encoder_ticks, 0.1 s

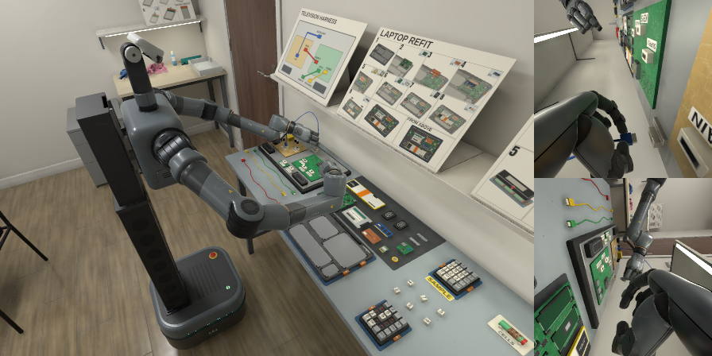R joints 23 70 -38 79 -31 43 35, 638 -301 116, 75 19 -64, -9 98 19, 8, tips 17 29 108, 25 64 109, 6 44 75, -13 41 66. L joints 54 33 -70 63 4 5 4, 766 6 77, 84 -12 -53, 1 98 -20, 3, tips 17 -32 107, 25 -58 109, 6 -46 63, -14 -44 56. Torso joints 630. Base. Camera -11 -1042 877, 33 71 -62, 89 -46 -6
2315,2845,1616,2952,1694,2539,2449,8,17,29,108,25,64,109,6,44,75,-13,41,66,2668,2419,1248,2769,2089,2102,2089,3,17,-32,107,25,-58,109,6,-46,63,-14,-44,56,630,0,0,2048

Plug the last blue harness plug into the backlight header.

2315,2845,1616,2952,1694,2539,2449,8,16,29,108,26,64,109,6,44,75,-13,41,66,2655,2407,1258,2763,2087,2081,2088,0,19,-41,104,24,-48,103,6,-46,63,-14,-43,56,630,0,0,2048
